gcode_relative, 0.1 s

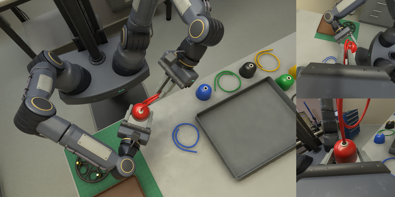R 391 112 1017, -81 54 -23, 58 79 -20, 71. L 413 187 1178, 17 -61 -77, -96 -26 0, 11. Camera 678 89 1773, -40 8 -91, 34 94 -7

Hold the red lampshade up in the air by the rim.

T1 G91 G1 X-0.8 Y0.2 Z-0.1 A0.0 B0.2 C0.0 S67.8
T2 G91 G1 X0.0 Y0.0 Z0.0 A0.0 B0.0 C0.0 S0.4
